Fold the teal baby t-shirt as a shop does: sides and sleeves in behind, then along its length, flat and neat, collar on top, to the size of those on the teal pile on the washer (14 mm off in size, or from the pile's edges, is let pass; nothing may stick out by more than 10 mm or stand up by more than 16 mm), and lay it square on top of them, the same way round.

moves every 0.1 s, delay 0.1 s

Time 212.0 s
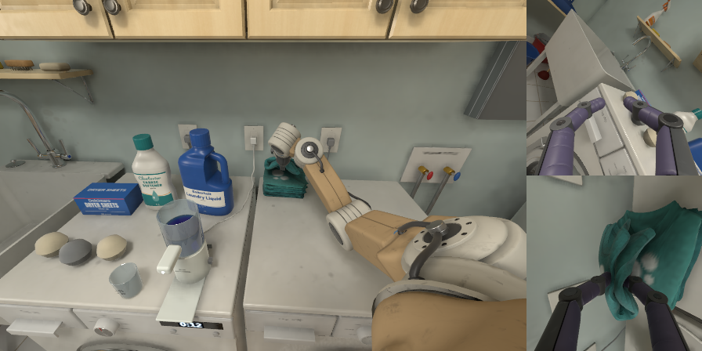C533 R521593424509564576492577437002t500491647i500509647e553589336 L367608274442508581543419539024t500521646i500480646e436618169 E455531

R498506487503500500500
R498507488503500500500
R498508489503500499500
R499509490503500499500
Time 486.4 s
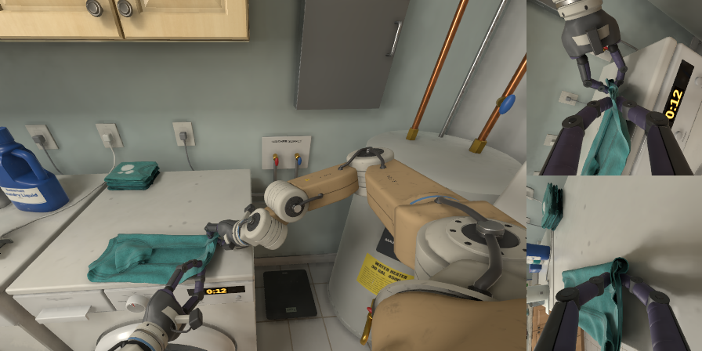C533 R467619355439563547567573489003t500491646i500510647e561560347 L464614327526518595539588472000t500508647i500491648e410596216 E455531

R501499499t500505500i500493500
Rt500507499i500492498
Rt500509496i500487494
Rt500517492i500476488
Rt500523487i500467480
Rt500524487i500466480
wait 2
R498493497501499498500 L499496498501499496500
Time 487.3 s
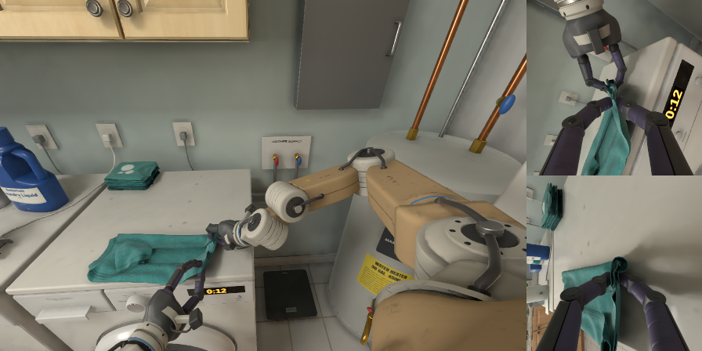C533 R467619355439563547567573489000t500492648i500509648e561560347 L464614327526518595539588472000t500508647i500491648e410596216 E455531

R497487498502499496500 L498494498503497492500
R496485498502500494500 L497493498503497489500
R495486499502500494500 L497493498503497489500
R495486499502500494500 L496492498503497489500
